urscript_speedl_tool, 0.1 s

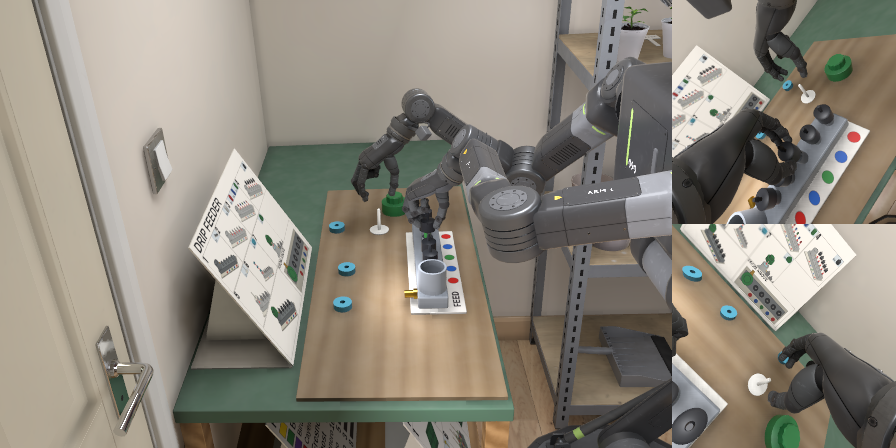R 51 731 1454, 0 100 0, -98 0 -20, 47, tips 15 15 125, 23 80 126, 6 74 124, -10 40 66, -21 39 60. L 150 735 1309, 0 100 0, 88 0 -48, 23, tips 15 -26 124, 24 -65 126, 6 -64 125, -10 -42 56, -22 -41 51. Base. Camera 843, -3 49 87, 100 7 0

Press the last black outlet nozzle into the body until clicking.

speedl(in_tool([0.000, 0.000, 0.000, 0.00, 0.00, 0.00]), a=5) # right
rq_move(85) # right
set_thumb([0.000, -0.081, -0.014]) # right
set_index([-0.020, 0.073, -0.018]) # right
set_middle([0.003, -0.071, -0.168]) # right
set_ring([0.000, 0.000, 0.000]) # right
set_little([0.000, 0.000, 0.000]) # right
speedl(in_tool([0.000, 0.000, 0.000, 0.00, 0.00, 0.00]), a=5) # left
rq_move(232) # left
set_thumb([0.000, 0.000, 0.000]) # left
set_index([0.000, 0.000, 0.000]) # left
set_middle([0.000, 0.000, 0.000]) # left
set_ring([0.000, 0.000, 0.000]) # left
set_little([0.000, 0.000, 0.000]) # left
set_base([0.000, 0.000, 0.00])
